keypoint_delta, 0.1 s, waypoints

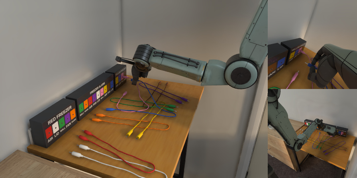R 6 427 1027, -19 94 28, 25 -23 94, 0, tips 22 43 128, 25 67 131, 8 55 76, -13 52 68. Camera 494, 0 41 91, 100 0 0

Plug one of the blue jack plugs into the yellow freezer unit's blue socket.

R492500521505500509509495516t501509496i502492495m500500500r500500500
